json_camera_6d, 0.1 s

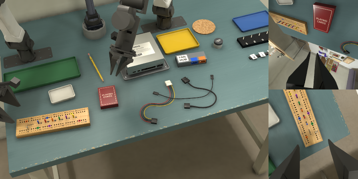R -391 74 1109, 37 71 60, 2 64 -77, 75. L -67 -58 1139, -27 95 17, 95 23 23, 16. Camera 1784, -4 -65 -76
{"right": {"position": [-0.391, 0.074, 1.109], "rotation": [0.930, -0.293, -0.222, 0.020, 0.643, -0.766], "gripper": 0.075}, "left": {"position": [-0.067, -0.058, 1.139], "rotation": [-0.177, -0.223, 0.959, 0.945, 0.232, 0.228], "gripper": 0.016}}

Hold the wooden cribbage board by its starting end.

{"right": {"position": [-0.390, 0.083, 1.111], "rotation": [0.932, -0.317, -0.176, 0.077, 0.647, -0.759], "gripper": 0.075}, "left": {"position": [-0.115, -0.031, 1.130], "rotation": [-0.026, -0.155, 0.988, 0.961, 0.269, 0.067], "gripper": 0.016}}
